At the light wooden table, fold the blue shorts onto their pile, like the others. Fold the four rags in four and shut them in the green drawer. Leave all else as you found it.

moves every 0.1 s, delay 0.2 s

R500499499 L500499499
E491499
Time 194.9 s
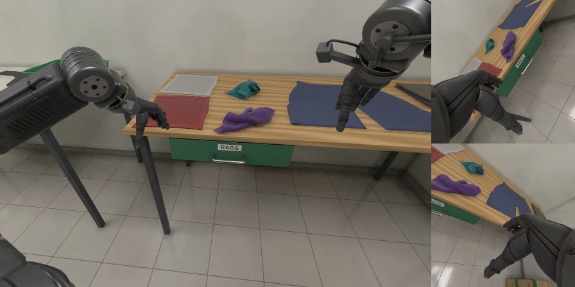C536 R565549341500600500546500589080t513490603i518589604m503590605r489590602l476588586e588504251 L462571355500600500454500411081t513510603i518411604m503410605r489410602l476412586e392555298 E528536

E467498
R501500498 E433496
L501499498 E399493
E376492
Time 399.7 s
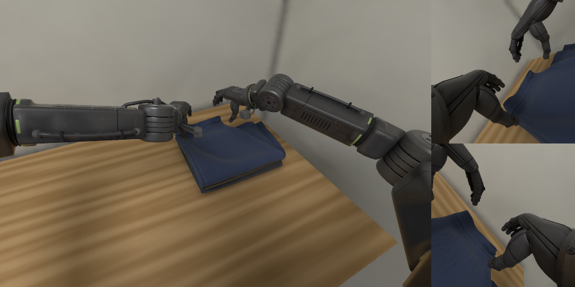C542 R508585385474592529438461568054t513508605i518575606m503577605r489577602l477579590e592563310 L478587366504593537489537408062t513498605i518423606m503423605r490423602l477421590e412531286 E488542

R504480483493503494500i500501500 L473490459490504502500m500498500
R506481483494503494500 L471493458491504502500
R507482482495503495500 L470494457493503501500e469490466
R509483481495503496500 L469495457493503501500e469492463
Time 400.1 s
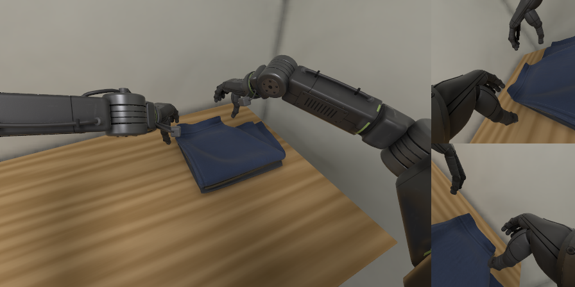C542 R509578380482596522438472573062t513502605i518577605m503576605r489577602l476578591e592558310 L469583352504597526484526405061t513497605i518424606m503424605r490423602l477421590e401526276 E488542

R510484479496502497500 L468495458494503501500e470495461
R512485479496502497500 L468497459494503501500
R512486479497502497500 L469497461494503501500
R512488480497502498500 L470498464494503502500
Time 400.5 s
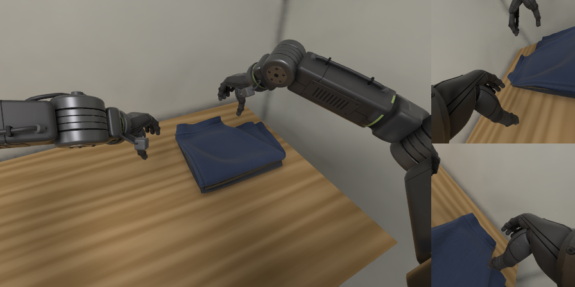C542 R513573373487598517440479577062t513502605i518577606m503576605r489577602l476578591e595555309 L458581338504598518481519404062t513498605i518424606m503423605r490423602l477421590e390524263 E488542

R512490482497502498500 L471498467495502502500
R512493483497502498500 L473499470495502501500
R512494485497502498500 L477499474496502501500
R510495486 L480499478496502501500e488507473
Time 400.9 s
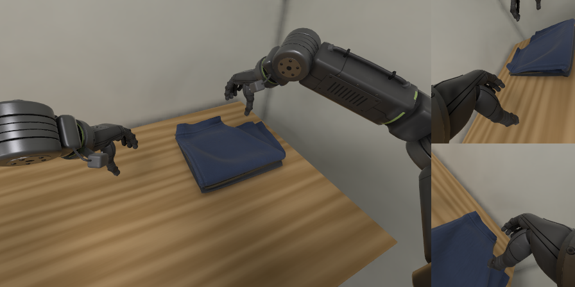C542 R517569366490599514441483579062t513502605i518577606m503576605r489577602l476578591e598553306 L448580326503599513478513403062t513498605i518424606m503423605r490423602l477421590e382527249 E488542

R507496491499501499500 L488500486
R503498495 L494499493
hold
hold
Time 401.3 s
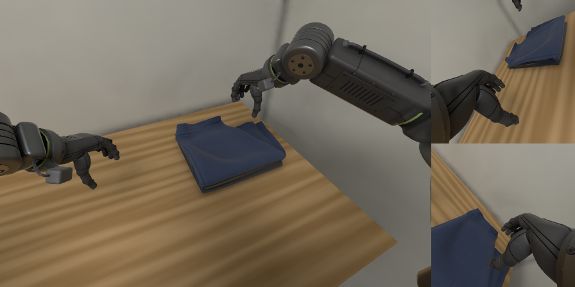C542 R520567362492599512442485580062t513502605i518577606m503576605r489577602l476578591e600552305 L442580319502600509475509403062t513498605i518424606m503423605r490423602l477421590e379529242 E488542

L500500499
hold
B499503500
B498508501
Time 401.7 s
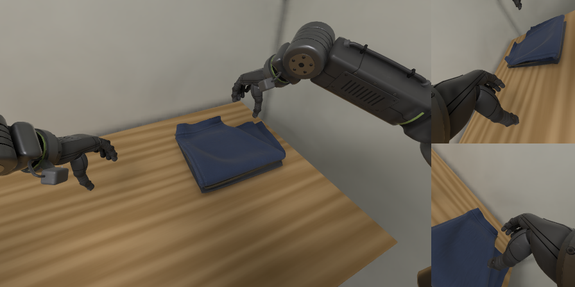C542 R520567362492599512442486580062t513502605i518577606m503576605r489577602l476578591e600552305 L441580319502600508475509403062t513498605i518424606m503423605r490423602l477421590e379529242 E488542

B497514503
B496520504
B495526505
B493532505
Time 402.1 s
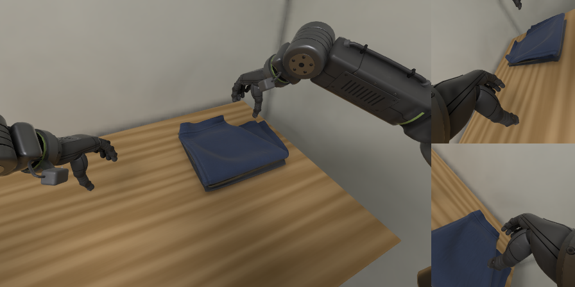C542 R520568362492599512442486580062t513502605i518577606m503576605r489577602l476578591e600552304 L441580318502600508475508403062t513498605i518424606m503423605r490423602l477421590e378529242 E488542

B492537507
B491542508
B490547509
B488552509
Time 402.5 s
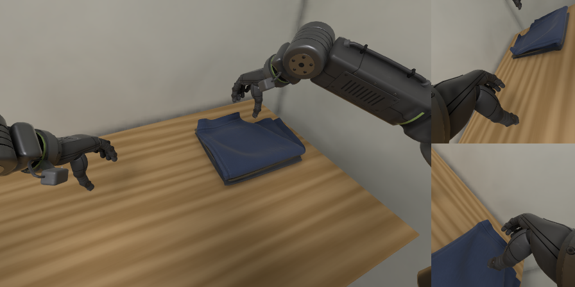C542 R520567362492599512442486580062t513502605i518577606m503576605r489577602l476578591e600552304 L441580318502600508475508403062t513498605i518424606m503423605r490423602l477421590e378529242 E488542

B487556509
B487560510
B486563511
B485566512
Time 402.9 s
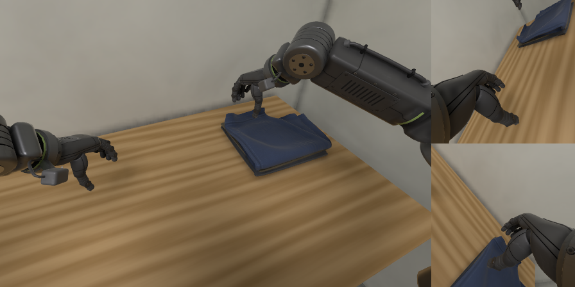C542 R520567362492599512442486580062t513502605i518577606m503576605r489577602l476578591e600552304 L441580318502600508475508403062t513498605i518424606m503423605r490423602l477421590e378529242 E488542

B484569513
B484571513
B484573513
B484574513
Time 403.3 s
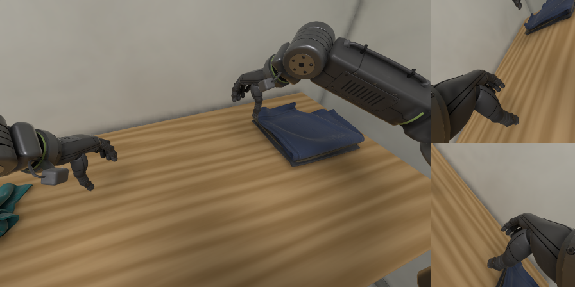C542 R520568362492599512442486580062t513502605i518577606m503576605r489577602l476578591e600552304 L441580318502600508475508403062t513498605i518424606m503423605r490423602l477421590e379529242 E488542

B483575513
B483575514
B483575514
B483574513
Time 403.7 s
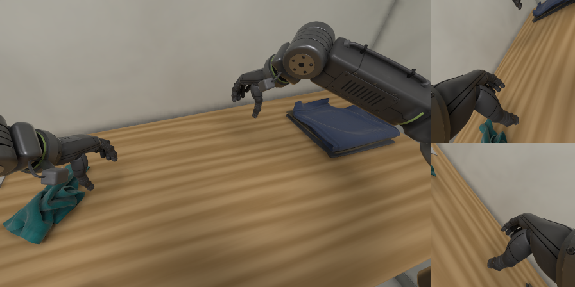C542 R520568362492599512442486580062t513502605i518577606m503576605r489577602l476578591e600552304 L441580318502600508475508403062t513498605i518424606m503423605r490423602l477421590e379529242 E488542

B483573513
B484572513
B485570513
B485567512
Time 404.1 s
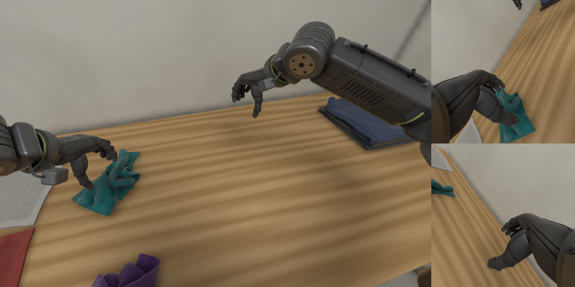C542 R520567362492599512442486580062t513502605i518577606m503576605r489577602l476578591e600552305 L441580319502600508475509403062t513498605i518424606m503423605r490423602l477421590e379529242 E488542

B486563511
B487560510
B487557510
B488553510
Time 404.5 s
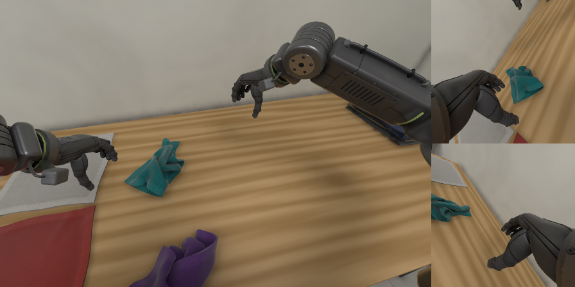C542 R521567362492599512442486580062t513502605i518577606m503576605r489577602l476578591e601552305 L442580319502600508475509403062t513498605i518424606m503423605r490423602l477421590e379529242 E488542

B489548509
B491543508
B492538506
B493532505
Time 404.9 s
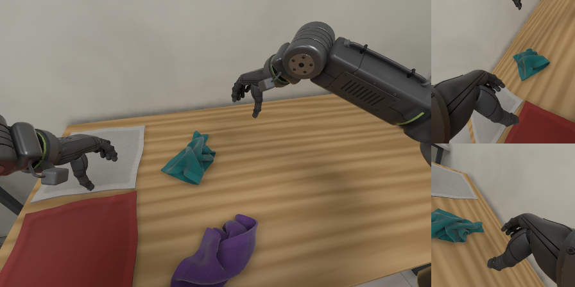C542 R521567362492599512442486580062t513502605i518577606m503576605r489577602l476578591e601552305 L442580319502600508475509403062t513498605i518424606m503423605r490423602l477421590e379529242 E488542

B494527505
B495521504
B497516503
B498509502
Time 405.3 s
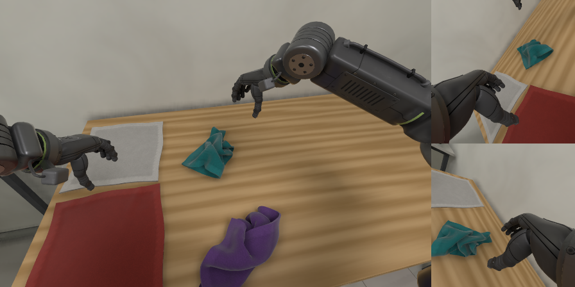C542 R521567362492599512442486580062t513502605i518577606m503576605r489577602l476578591e601552305 L442580319502600508475509403062t513498605i518424606m503423605r490423602l477421590e379529242 E488542

hold
hold
hold
hold
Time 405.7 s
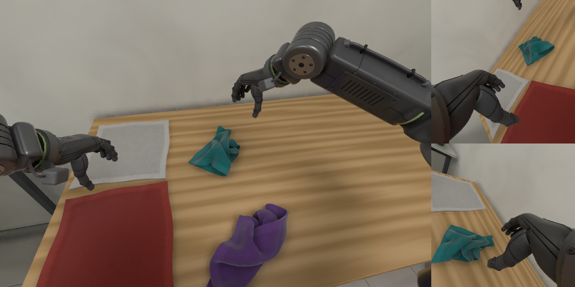C542 R521568362492599512442486580062t513502605i518577606m503576605r489577602l476578591e601552305 L442580319502600508475509403062t513498605i518424606m503423605r490423602l477421590e379529242 E488542

hold
hold
hold
hold
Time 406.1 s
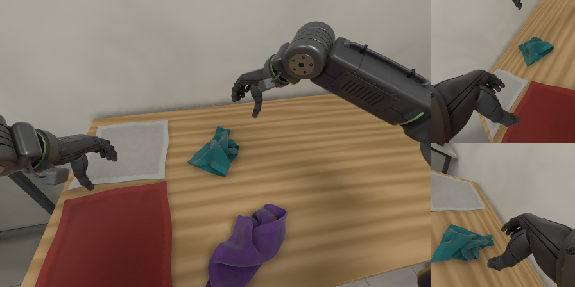C542 R520567362492599512442486580062t513502605i518577606m503576605r489577602l476578591e600552305 L441580319502600508475509403062t513498605i518424606m503423605r490423602l477421590e379529242 E488542

hold
R500495499e499496501 L500495499e500495501
R500487499e499488501 L500487499e500488501
R500478499e499479501 L500478499e500479501
R500470498e499473501 L500471499e501473500
R500468498e498472501 L500468499e501472500
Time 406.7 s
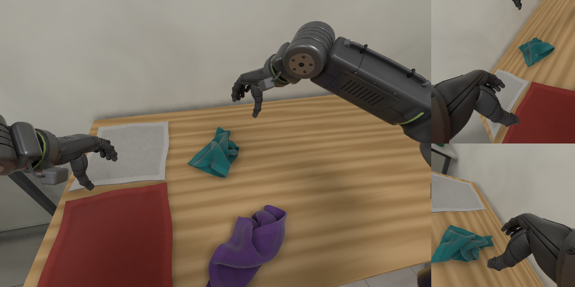C542 R520567362492599512442486580062t513502605i518577606m503576605r489577602l476578591e600552304 L441580319502600508475508403062t513498605i518424606m503423605r490423602l477421590e379529242 E488542

R500470499e498474501 L500470499e501474500
R500474499e499476501 L501473499e500476501
R500476499e499477501 L500476499e500476501
R500474499e499476501 L500475499e500475501
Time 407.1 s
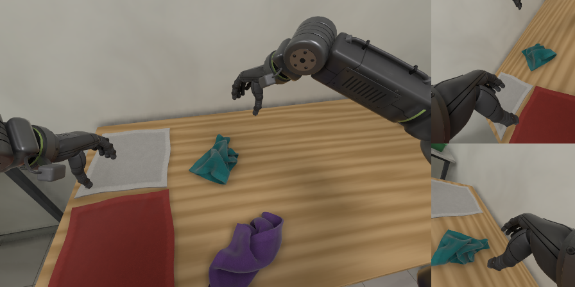C542 R520565362492599512442486580062t513502605i518577606m503576605r489577602l476578591e600551305 L441578319502600508475509403062t513498605i518424606m503423605r490423602l477421590e379528242 E488542

R501474499e499475501 L500475499e500475501
R500474499e499475500 L500474499e500475501
R500479499e500476500 L500478499e500476502
R500486499e501482500 L500486499e500481502
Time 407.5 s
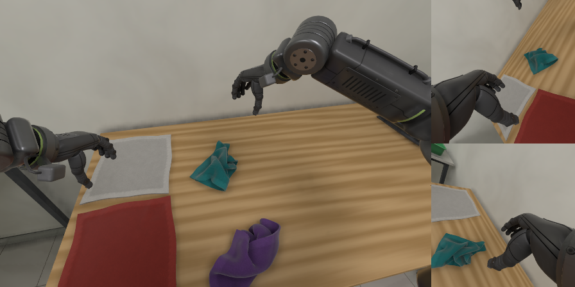C542 R520566362492599512442486580062t513502605i518577606m503576605r489577602l476578591e600551305 L441578319502600508475509403062t513498605i518424606m503423605r490423602l477421590e379529242 E488542

hold
hold
hold
hold
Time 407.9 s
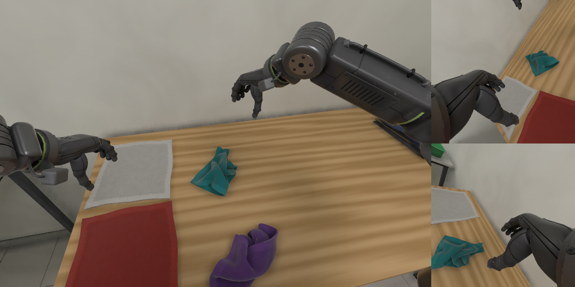C542 R520568362492599512442486580062t513502605i518577606m503576605r489577602l476578591e600552304 L441580319502600508475508403062t513498605i518424606m503423605r490423602l477421590e379529242 E488542

hold
E503503
E520515
E546533
E567548
E569550
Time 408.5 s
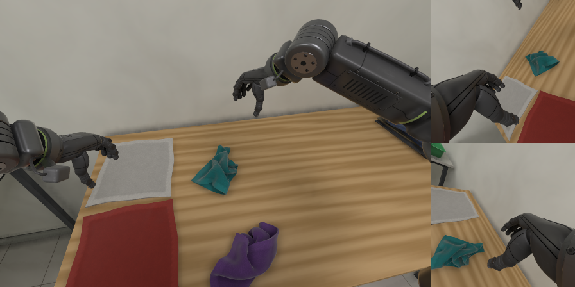C543 R525567362492599512445486582062t513502605i518577606m503576605r489577602l476578591e603551301 L445580321502600508472509404062t513498605i518424606m503423605r490423602l477421590e379528247 E490544

E549536
hold
hold
hold
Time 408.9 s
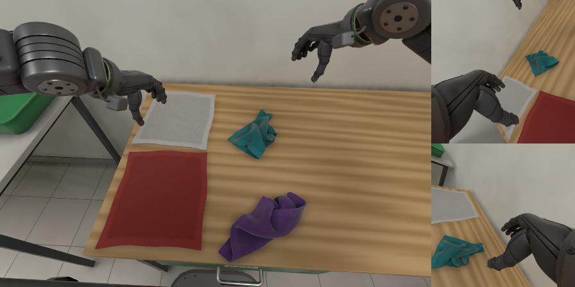C554 R558563354496599514468486594062t513502605i518577606m503576605r489577602l476578591e618548275 L470576335504600507448509415062t513498605i518424606m503423605r490423602l477421590e387525279 E505554

hold
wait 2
R493503496t500503500i500498500m500497500r500498500l500497501 L496502496i500502500m500503500r500503500l500502501
R486507493499501500500t500505500i500496500m500495500r500495500l500496501 L491506494500499500500t500498500i500504500m500505500r500505500l500505501e493512496
R479512490499502500500m500496500 L486510492499499500500i500504500e489519493
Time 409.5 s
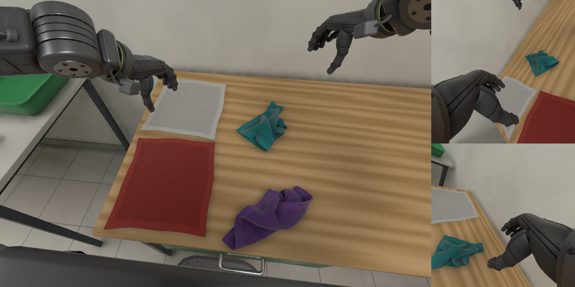C555 R560563353496599514470486594062t513502605i518577606m503576605r489577602l476578591e619548273 L472576336505600507447509416062t513498605i518424606m503423605r490423602l477421590e388525282 E506555

R475514489498502499500t500501500i500501500m500499500 L484512492499499501500i500503500e487520491
R472517488498502499500t500510500i500496500m500497500e492498511 L482514491499499501500t500498500e488518488
R470519487498503500500t500501500i500499500m500499500e492494511 L481516491499498501500t500498500
R468520486498503500500t500507500i500497500m500498500e490490512 L480518490t500498500e488519484
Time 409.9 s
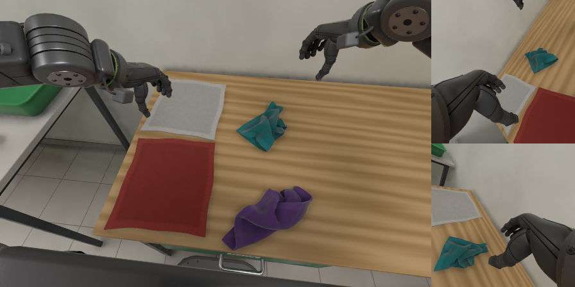C555 R553568350497599512472487595054t513506605i518574606m503572605r489572602l477574592e617548276 L467580333504600506448508415056t513496605i518428606m503428605r490427602l477426591e384532278 E506555

R467522484497503500500t500496500m500501500e488491514 L480519489499498501500i500501500m500501500e488524484
R465524483497503499500e487490516 L479521488498498501500t500487499i500508499m500504499
R465526482497503499500e483487518 L479522489498498501500t500499500i500500499m501500500
R464528481497503499500e480486520 L479524489498498501500t500490499i500504500m500502500
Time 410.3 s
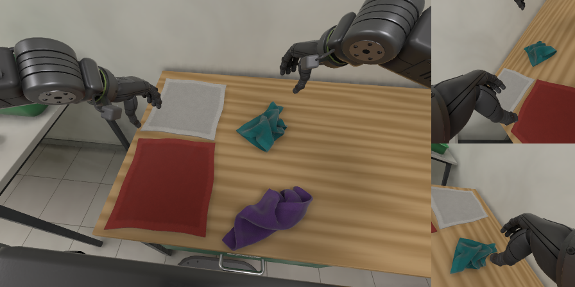C555 R542575345497600509475490596048t513510605i518571606m503571605r489572602l476574592e613545281 L460586330503600505449506414053t513494605i518429606m503429605r490428602l477426591e379539272 E506555

R464530480497503500500e477485521 L479525489499498501500t500505500i500496501m500498501
R465531480497504500500e474484522 L480526489499497501500m500499500
R465532480497504500500e470482523 L481527488498497501500i500497500
R466533479497504499500e465483524 L482528489
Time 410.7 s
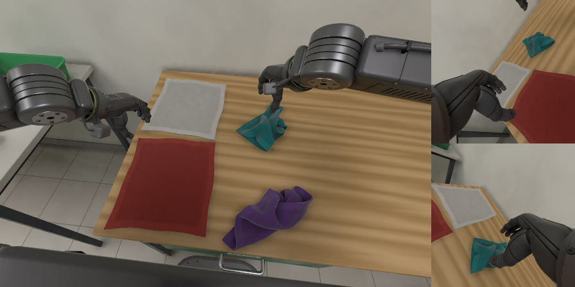C555 R529586339499600506479494598051t513507605i518571606m503572605r489572602l476574592e605540288 L453595327502600503452504413046t513488605i518431606m503430606r490428602l477426591e376547264 E506555

R466534478497503499500e462484524 L482528489498498501500
R468534478497503499500e459486523 L483529490499498501500
R468534478497503500500e458492522 L485529490499497501500
R469534476e454497521 L486530489499495501500
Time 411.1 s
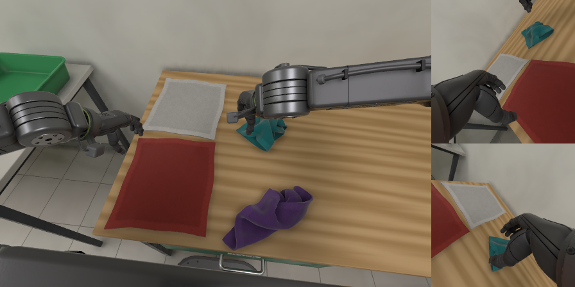C555 R517597332500600502484498599051t513507605i518571606m503572605r489572602l476574592e592534296 L446605323501600501454502411051t513492605i518429605m504429605r490428602l477426591e374552257 E506555

R469534475e454502519 L487530489499493501500
R469534473e450503517 L487529489499492501500e498501493
R470534473e452511515 L488529490500492501500e499499497
R473534475e458519513 L490529492500492500500e500497502
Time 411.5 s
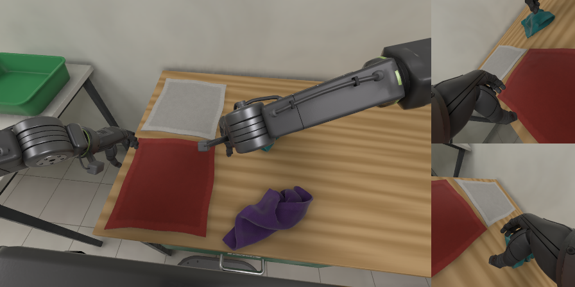C555 R506610324500600500486500599051t513507605i518571606m503572605r489572602l476574592e576534303 L441616320500600500460500408051t513493605i518429605m504429605r490428602l477426591e373555252 E506555

R477534478e464527510 L493529494500492500500
R484532483e473528507 L496527496500493500500
R490532487e481526505 L499525497
R495530492 L501523498
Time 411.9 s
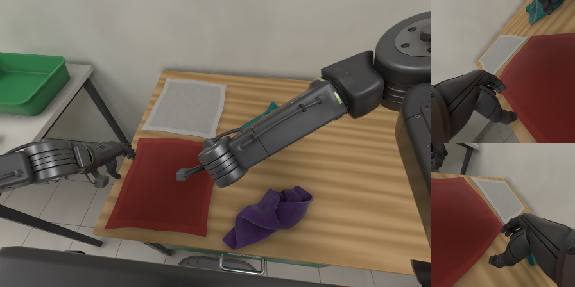C555 R497622316500600500486500599051t513507605i518571606m503572605r489572602l476574592e563541307 L437626318500600500469500405051t513493605i518429605m504429605r490428602l477426591e374554254 E506555

R498530495 L501522498500499500500
R500527498e498527500 L501519499
R501524498e499526499 L500516499
R501516499 L501510499e503503506
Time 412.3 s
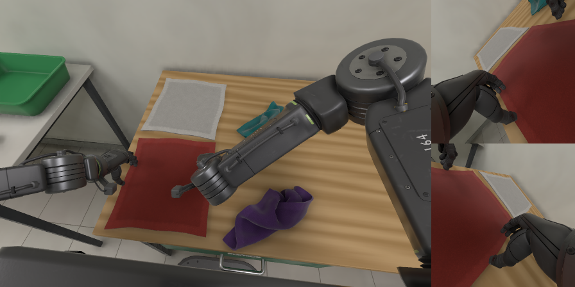C555 R494633313500600500486500599051t513507605i518571606m503572605r489572602l476574592e559550308 L437635317500600500472500404051t513493605i518429605m504429605r490428602l477426591e375555259 E506555

hold
hold
hold
hold
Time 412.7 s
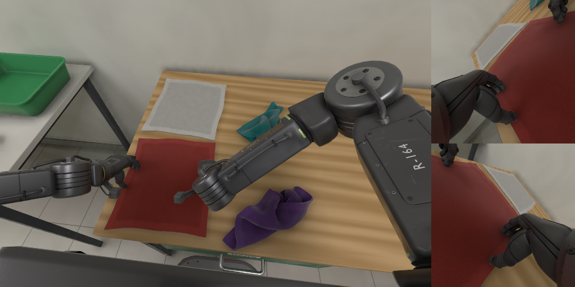C555 R494638313500600500486500599051t513507605i518571606m503572605r489572602l476574592e560555308 L437638317501600500472500404051t513493605i518429605m503429605r490428602l477426591e375556260 E506555

hold
Lm500499500
R502500499
L502499499
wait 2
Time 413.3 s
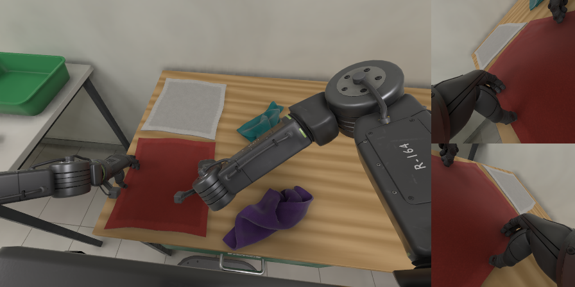C555 R495638313500600500486500599051t513507605i518571606m503572605r489572602l476574592e560555308 L437638317501600500472500404051t513493605i518429605m503428605r490428602l477426591e375556260 E506555

hold
R501500499 L501500499
R501501499 L501501499
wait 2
Ri500501499
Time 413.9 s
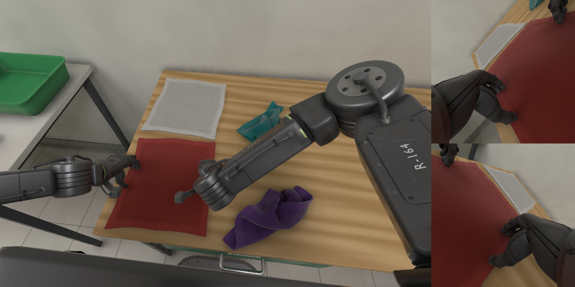C555 R495639313500600500486500599051t513507605i518571606m503572605r489572602l476574592e560555308 L438638317501600500472500404052t513493605i518429605m503428605r490428602l477426591e375556261 E506555

Rt499500499
hold
Lm500500501
Ri500500501 L501501499i500499500
L501502499
Lt500501499
Rt500500501
hold
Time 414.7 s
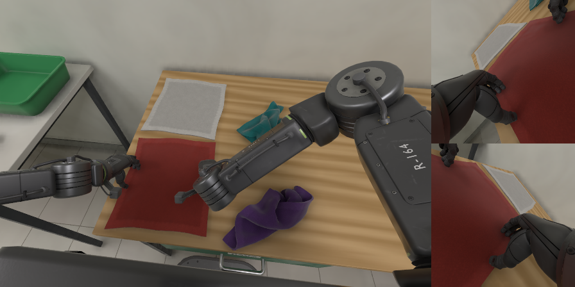C555 R495639313500600500486500599052t512507604i518572606m504572605r489572602l476574592e560555308 L438639317500600500472500404052t512493605i518429605m503429605r490428602l477426591e375556261 E506555

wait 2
Rt500502500i500498500m500497501r500497500l500497500 Lt500496501i500502500m500503500r500503500l500504500
Rt500504500i500496500m500495501r500495500l500495500 Lt500493501i500505500m500505500r500505500l500506500
Rm500495500r500495500l500495500 Lr500505500l500506500
Rt500504500i500496500m500495500r500495500l500495500 L500501499i500505500m500505500r500505500l500506500
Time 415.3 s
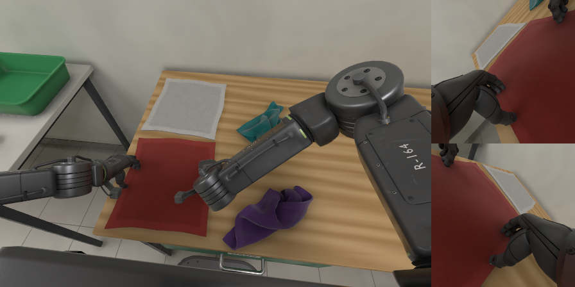C555 R495639313500600500486500599049t513508605i518570606m504570606r489570602l477571592e560555308 L438639317501600500472500404049t512491604i518430605m503430605r490430602l477430591e375556261 E506555

Rt500504500i500495500m500494500r500495500l500495500 Lt500496500i500505500m500505500r500505500l500506500
Rt500504500i500495500r500495500l500495500 Li500505500m500505500r500505500l500506500
Rt500504500i500495500m500494500r500495500l500495500 Lt500496500i500505500m500505500r500505500l500506500
Rt500505500i500494500m500494500r500494500l500495500 Lt500496500i500505500m500505500r500505500l500506500
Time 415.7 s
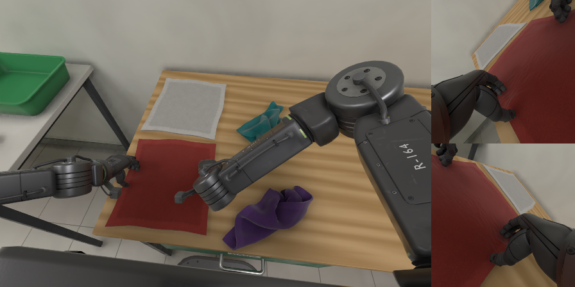C555 R495639313500600500486500599040t513512605i518565606m504565606r489563602l477565592e560555308 L438639317501600500472500404040t512487605i518435605m503435605r490436602l477437591e375556261 E506555

Ri500494500m500494500r500494500l500495500 Lt500495500i500506500m500505500r500505500l500505500
Rt500505500i500493500m500494500r500494500l500495500 Lt500495500i500506500m500505500r500505500l500505500
Rt500506500i500493500m500494500r500494500l500495500 Lt500494500i500506500m500505500r500505500l500504500
Ri500493500m500494500r500494500l500495500 Lt501494500i500506500m500505501r500505500l500504500
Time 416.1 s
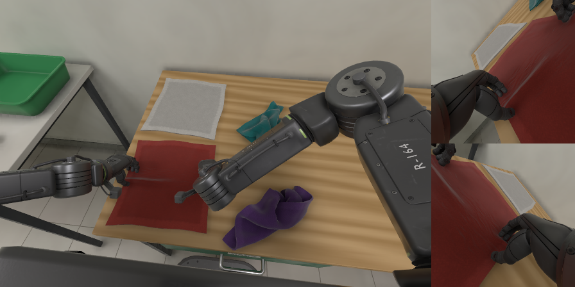C555 R495639313500600500486500599030t513516605i518559606m504558606r489556602l477559592e560555308 L438639317501600500472500404031t512484605i518440606m503440605r490442602l477444591e375556261 E506555

Rt500506499i500493499m500494499r500494500l500495500 Lt501494499i500507499m500505500r500505500l500504500
Rt500506499i500492499m500494499r500494500l500495500 Lt500493500i500507500m500505500r500505500l500504500
Rt500506500i500493500m500494500r500494500l500495500 Li500506500m500505500r500505500l500504500
Ri500494500r500494500l500495500 Lt500495500i500506500m500505500r500505500l500504500
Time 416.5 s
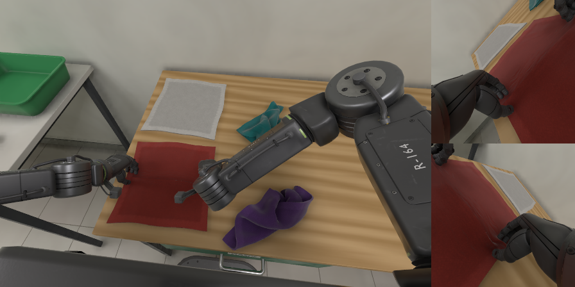C555 R495639313500600500486500599017t513521604i518551606m504551605r489549603l477552592e560555308 L438639317501600500472500404019t513478605i518447606m504446605r490448602l477449591e375556261 E506555

Rt500505500i499493500m500495500r500494500l500495500 Lt500493499i500508499m500505500r500505500l500504500
Rt500507499i499492498m500493499r500494499l500494500 L500502499t500492499i500508499m500505500r500505500l500504500
Rt500508499i500491498r500494499l500494500 Li500508499m500505500r500505500l500505500
Rt500503500i500492498m500493499l501494500 Lt500496500i499507499m500506500r500505500l500505500
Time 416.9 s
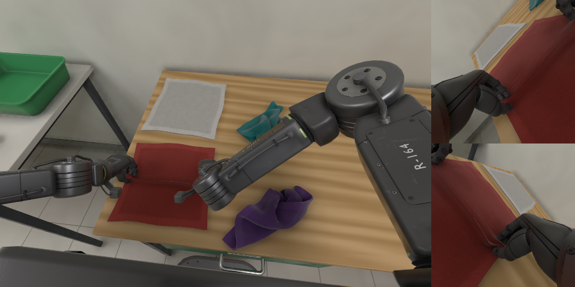C555 R494638313500600500486500599011t513523605i518546607m504547606r489542603l476546592e560555308 L438639317501600500472500404010t513474605i518452606m504450606r490454602l477454592e375556261 E506555

Rt500503499i500497499m500493499 Lt500498499i499508498m500504499r500505500l500505500
Rm500492498 Lt500494499i499503499m500502499l500502500
Rt501520494i498490496m500494496 Lt501478493i499511496m500505498r500503500l500502500
Rt503535485i497482491m500491493 Lt504464483i498517492m500509496
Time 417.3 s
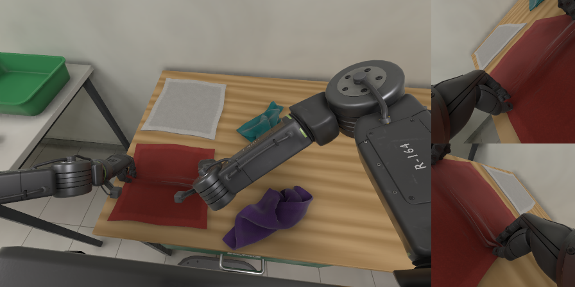C555 R494638313500600500486500599008t513523605i518543606m504543607r489538602l477540592e560555308 L438639317501600500472500404007t513475605i518458606m504453605r490460603l476459592e375556261 E506555

Rt506544475i497476486m501488491 Lt506456473i497523487m501512494
hold
Lm500511494
Ri497475486m502487493
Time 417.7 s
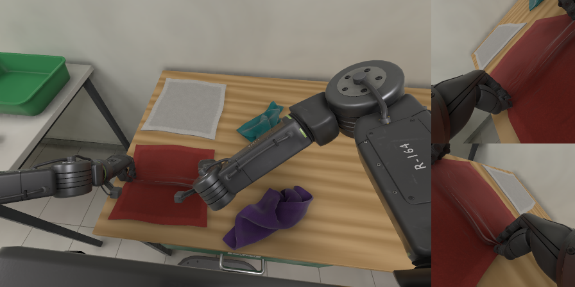C555 R494638313500600500486500599003t514528604i518543606m502543605r489538602l477540592e560555308 L438639317501600500472500404001t514470605i518458605m506455605r489461603l476460592e375556262 E506555

hold
Lt505459474
Rt505540476i497474486 Lt505458474i496524486
hold
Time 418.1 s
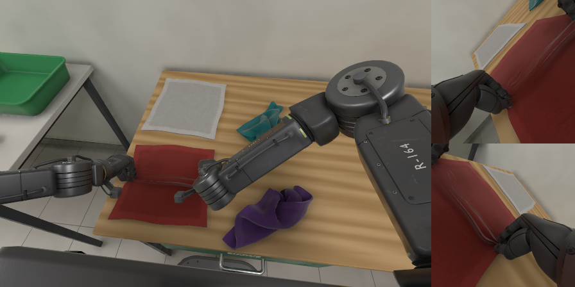C555 R494638313500600500486500599002t514528604i518543606m504543606r489538602l477540592e560555309 L438639317501600500472500404000t514469605i518457606m501458604r490461603l476460592e375556262 E506555

L499501500m503509495
R502497500t505541475i496474485m501486492 L499496500i496525486
R502490500 L499489500m502510495
R502483500e501487500 L500483501
R502478500t505542475e503483501 L500477501
R502475500e503480500 L500474501e499496493
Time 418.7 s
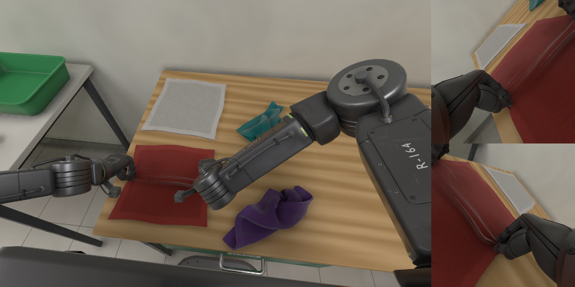C555 R495636313500600500486500599002t514528604i518543606m503543606r489538602l477540592e561553308 L438637317501600500472500404000t515469605i519457606m504457604r490461603l476460592e375555259 E506555

R502474501 L500473502e498497488
R502472503m502486492 L501471505
R502470505 L501470507
R503467510m502485492 L501467511
